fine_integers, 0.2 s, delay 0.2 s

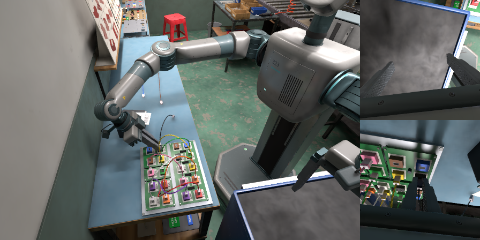R 644 -109 849, -53 19 -83, -33 -95 -1, 13. L 452 399 1063, 0 0 -100, 0 -100 0, 128. Base. Camera 804 403 1509, -33 -63 -70, -88 47 -1
64443,-10929,84945,-28683,4767,8803,1289,45179,39944,106337,-31413,5,25,12800,0,0,0

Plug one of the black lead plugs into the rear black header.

64277,-10894,84044,-28759,4820,8905,0,45231,39964,106308,-31417,0,49,12800,5,6,1
